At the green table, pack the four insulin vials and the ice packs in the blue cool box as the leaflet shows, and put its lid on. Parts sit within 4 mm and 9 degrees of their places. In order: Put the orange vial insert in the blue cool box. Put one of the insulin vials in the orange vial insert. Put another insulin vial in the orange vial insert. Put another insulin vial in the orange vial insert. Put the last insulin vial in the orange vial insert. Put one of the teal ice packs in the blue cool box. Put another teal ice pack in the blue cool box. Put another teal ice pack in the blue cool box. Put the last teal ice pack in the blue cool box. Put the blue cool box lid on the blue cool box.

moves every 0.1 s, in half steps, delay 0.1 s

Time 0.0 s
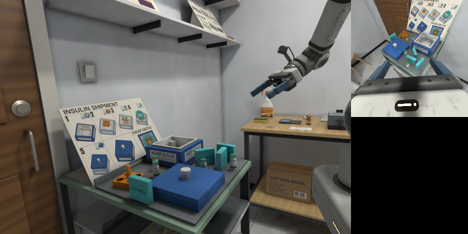C509 R573515440414551493492501600110e613426374

hold
R500504500
R500516500e500518500
R500534500e499536497
R500546500e500546500
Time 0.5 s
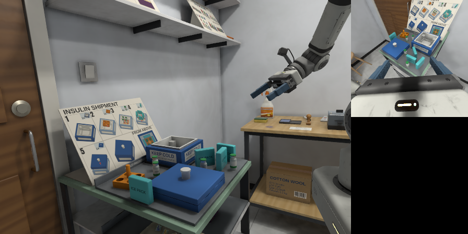C509 R573519440414551493492501600110e613430374

R500554500e502544508
R500550500e500542507
R500542500e500540500
R500540500e500540500
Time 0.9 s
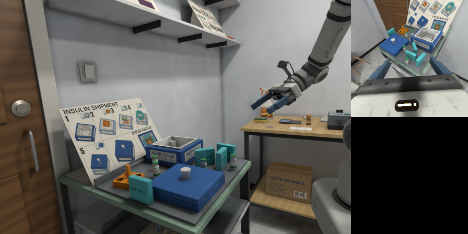C509 R573530440414551493492501600110e614439375

R500538500e500540500
R499536502e499540497
R500526500e497540489
R500514500e499526490
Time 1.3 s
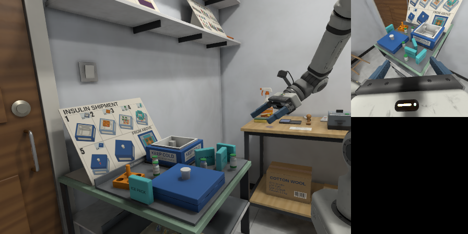C509 R573538440414551492492501600110e613448374

hold
R500500500
hold
hold
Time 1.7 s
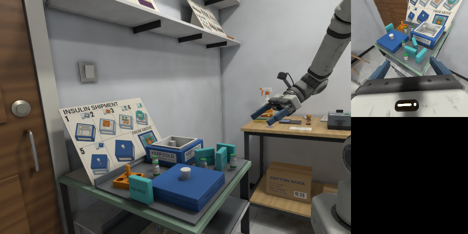C509 R573538440414551493492501600110e613449374

R482502496499500497496
R459506491501500494488
R431510485502500489500
R412512483501502487482
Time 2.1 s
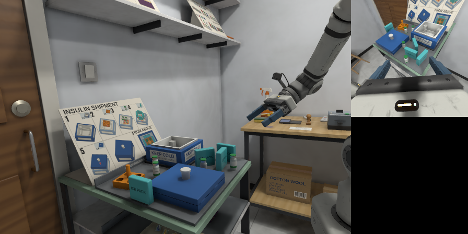C509 R565539438417555493492501600099e613448371

R401514481501502487500
R399514477501502487491
R399514480501500487500
R398514479501500487491
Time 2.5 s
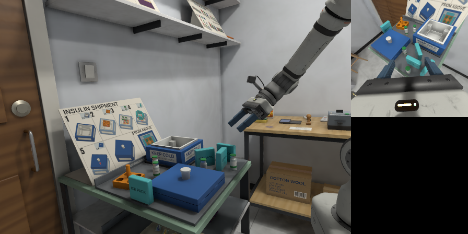C509 R543542434423564494492501600081e612448368

R398514479501502487500
R398514479501502487491
R398514479502502485500
R397514480502500485491
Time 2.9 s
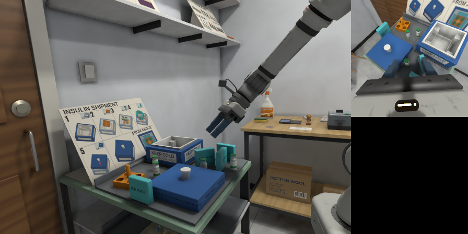C509 R522546429431572495493500600064e608449373

R398514479501500487500
R399514480501502487491
R397514480501502487500
R397512480501500487491
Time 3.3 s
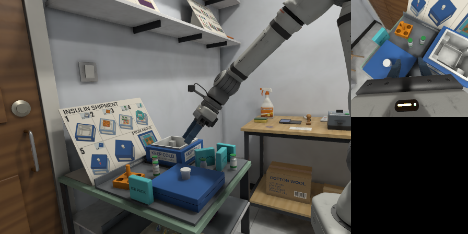C509 R500549425439579496494500600046e596451380

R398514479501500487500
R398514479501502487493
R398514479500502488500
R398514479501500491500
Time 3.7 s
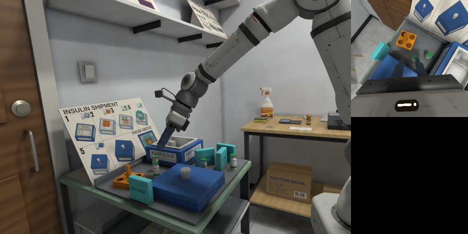C509 R478552421448585497495500600031e579456385

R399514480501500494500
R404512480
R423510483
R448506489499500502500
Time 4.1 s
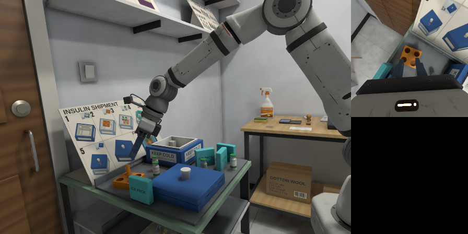C509 R458555417451587498495500600031e564463387

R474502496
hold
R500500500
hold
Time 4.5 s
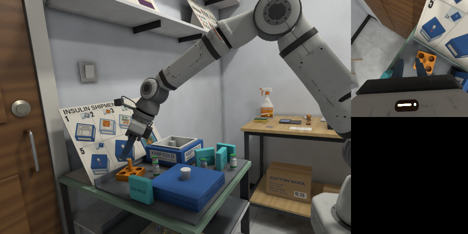C509 R455555416450587497495500600031e562464387

hold
R500498514
R499496532501500503500
R496498552500500504500
R495500561499500506500
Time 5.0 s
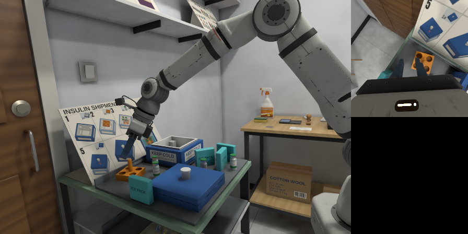C509 R454555421449586497495500600031e561466390

R497506554500500504500
R498512537
R499510516
hold
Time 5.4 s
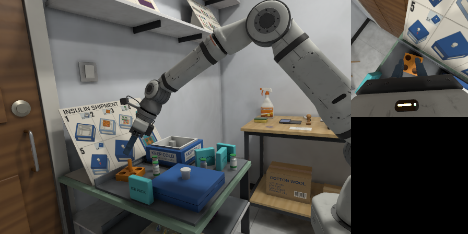C509 R454557430447585497494500600031e559468394

hold
hold
hold
R500512500
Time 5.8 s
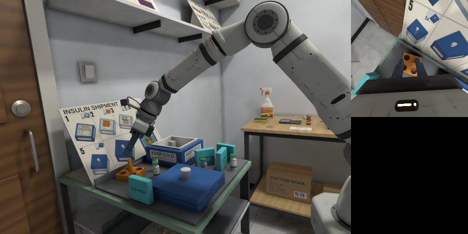C509 R454557431447585497495500600031e559468394

R500528500500500500496
R500548500
R503558499500500500497
R503552499
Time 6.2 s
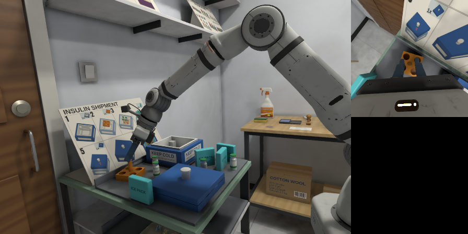C509 R454566430447585497494500600025e557470395

R500536500
R500518500
hold
hold
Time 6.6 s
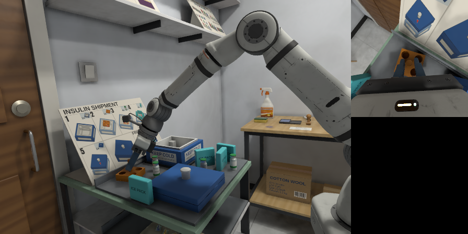C509 R454571430447585497494500600025e555472396

R500498500500500500475
hold
R500500500
hold
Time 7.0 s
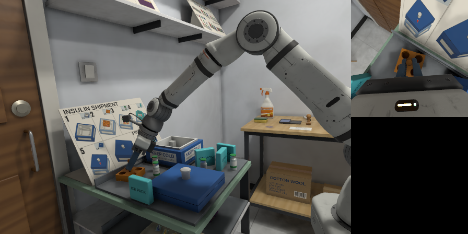C509 R454571430447585497494500600014e555472396

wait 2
R500496500
R500482500
R500458500500502500500
R503430502500506500500
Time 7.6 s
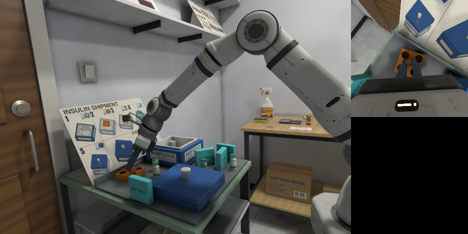C509 R454568430447585497495500600013e556471396

R507410507500510500500
R524410522500512500500
R543422541500512500500
R561450557500512500500
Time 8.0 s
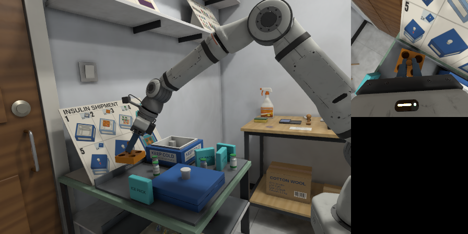C509 R457550434447585501502500600013e565464393

R571476568500512500500
R576492571500512500500
R578498572500512500500
R580500571501512498500
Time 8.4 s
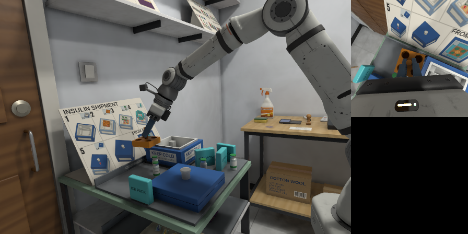C509 R473546448447585506511500599013e574460395

R578504572501512498500
R573518569500512500500
R566532560500510500500
R544540539
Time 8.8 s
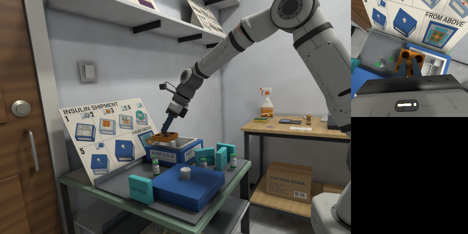C509 R489548463448585510519500598013e580459399

R522538518
R507524504
R502508501
hold
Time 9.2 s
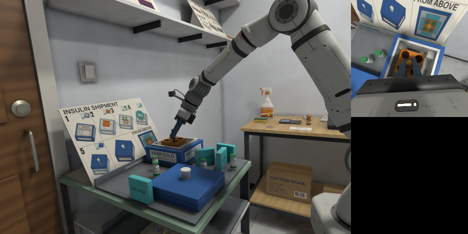C509 R493555467448585511521500598013e580460401

hold
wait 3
R504506505
R508514510500502500500
R506524509
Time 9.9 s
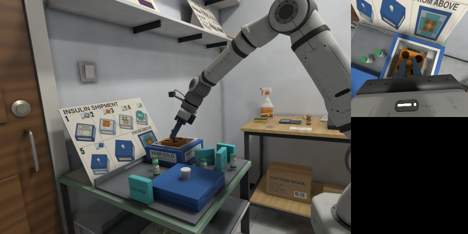C509 R494556467448585511521500598013e579461402

R502530504
R500530500
R501528498
R501528498
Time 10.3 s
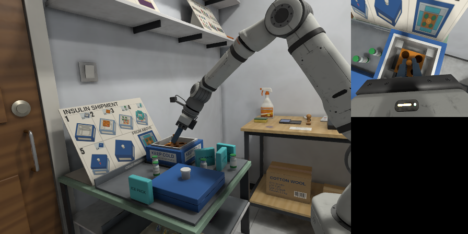C509 R494562468448585511521500598013e577462404

R500528500
R500518500
hold
hold
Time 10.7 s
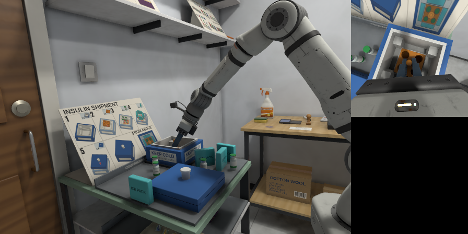C509 R494566468448585511522500598013e576463406

R500502500
hold
hold
R500502500500500500513
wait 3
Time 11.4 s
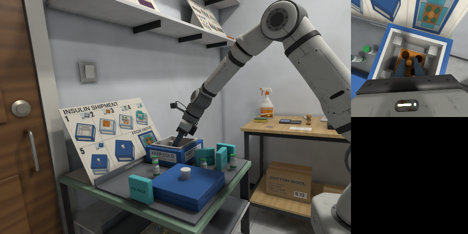C509 R494566468448585511522500598026e576463406

hold
hold
R500490500
R500474500
R498450496
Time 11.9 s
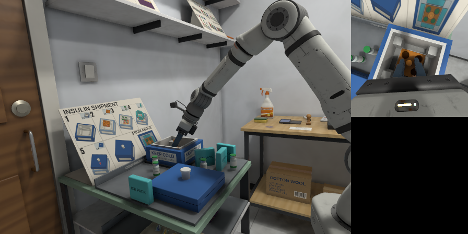C509 R494564468448585511522500598026e577463405

R493428489501500498500
R480428471499500497504
R463446446499498497500
R448472428499498497509
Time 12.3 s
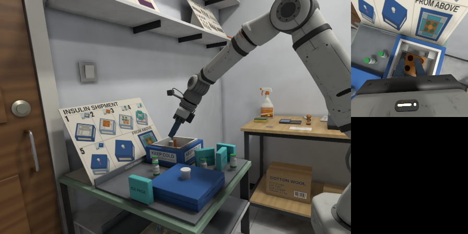C509 R490551462449585511521500598027e580459398

R444492420499498497500
R447512422499500497503
R450532429
R462542443
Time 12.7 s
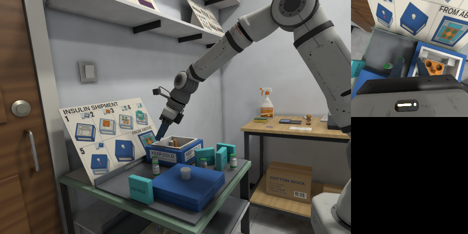C509 R478553445451587511521499598038e575459393

R477540465
R489526484
R497512493
hold
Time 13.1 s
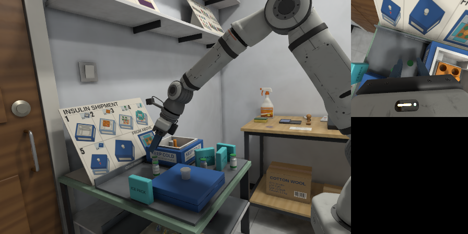C509 R475559441451587511521499598038e571461392

hold
hold
R499500502
hold
hold
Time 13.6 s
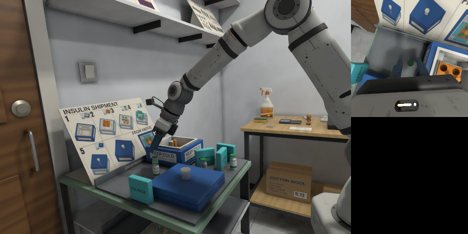C509 R475559441451586511521500598038e571461392

hold
R501516503498498499497
R500534504498498499494
R498544503500500500500
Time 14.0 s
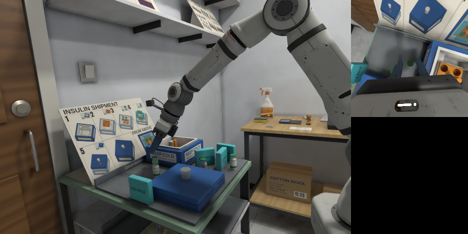C509 R475562441451587510520500598032e570462394

R500540500
R501524498
hold
hold
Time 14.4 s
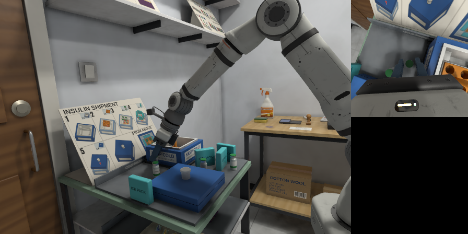C509 R475568441451587510520500598032e568463395

R500498500500500500468
hold
hold
R502500501
hold
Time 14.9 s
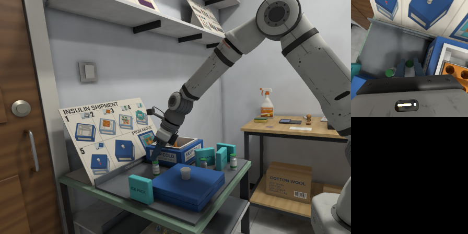C509 R475568441451587510520500598020e568463395

hold
R500498500
R500482500
R500460500
R501432498
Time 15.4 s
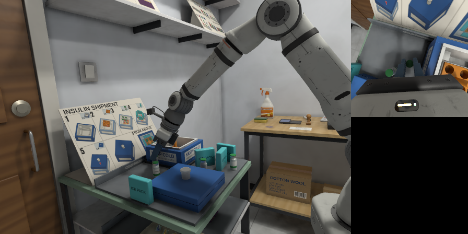C509 R475565441451587510520500598020e569462394

R500412500
R502402504
R508404510
R531430533
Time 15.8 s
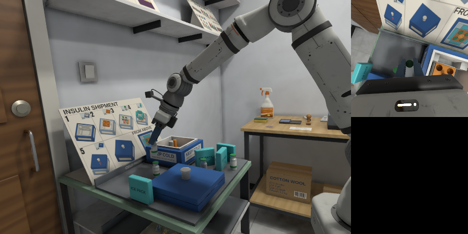C509 R475547442451587510520500598019e576458390

R556460558
R568484573
R568496576
R569510574
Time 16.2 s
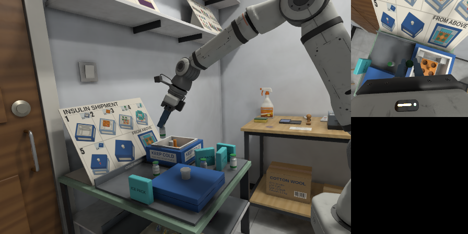C509 R487539454451587510520500598019e583456393

R567524570
R554548557
R537568539
R520566522
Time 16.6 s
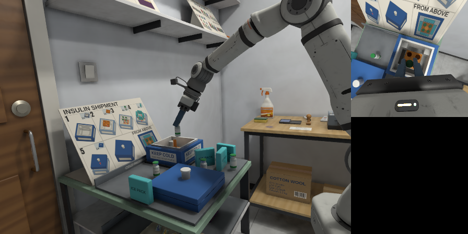C509 R500546467451586510520500598019e584458399

R509548508
R502524501
hold
hold
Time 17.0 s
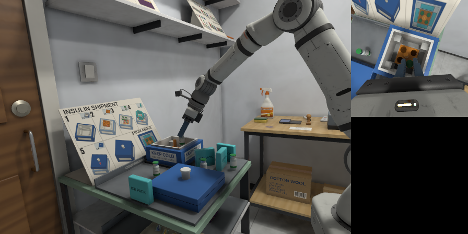C509 R501555469451587510520500598019e583459402

hold
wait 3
R500508500
R500518500
R500526500
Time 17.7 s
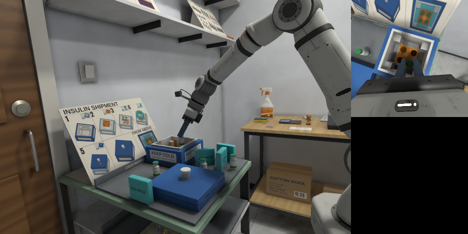C509 R501556469451587510520500598019e582460402

R500526500
R500526500
R500524500
R501514498
